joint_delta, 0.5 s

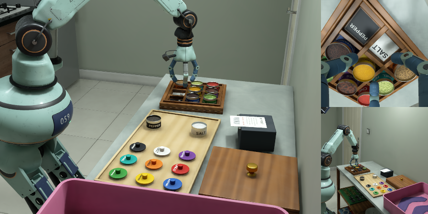R joints -34 38 91 -6 44 -70, 440 311 884, 1 1 -100, -31 95 1, 62, tips 0 -39 146, 34 20 147, -34 19 147. Torso joints 271. Base. Camera 765 -1198 1484, -25 87 -42, 96 27 0

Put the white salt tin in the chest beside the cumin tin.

R632479525524486378501t500499500i500500500m499501500 B500500500
